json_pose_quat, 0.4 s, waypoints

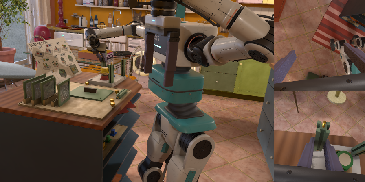R 219 -704 984, -44 -52 -74, -77 64 0, 24. L 310 370 1171, 0 0 -100, 0 -100 0, 128. Base. Camera 618 1008 1356, -34 -88 -32, -94 34 5
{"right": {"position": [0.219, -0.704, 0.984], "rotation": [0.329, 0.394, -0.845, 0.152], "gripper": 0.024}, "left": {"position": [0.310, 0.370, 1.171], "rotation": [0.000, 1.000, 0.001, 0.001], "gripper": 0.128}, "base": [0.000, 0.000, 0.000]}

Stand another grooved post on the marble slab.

{"right": {"position": [0.211, -0.711, 0.966], "rotation": [0.347, 0.389, -0.838, 0.161], "gripper": 0.015}, "left": {"position": [0.310, 0.370, 1.170]}}
